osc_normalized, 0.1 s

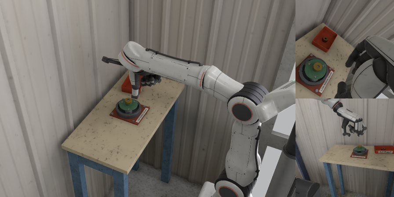R 527 -202 910, 1 0 -100, 7 -100 0, 27, tips 23 33 154, 24 100 156, 9 62 105, -14 57 94, -30 55 84. Camera 17 874 1880, 31 -70 -65, -91 -42 2

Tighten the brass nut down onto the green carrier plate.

done
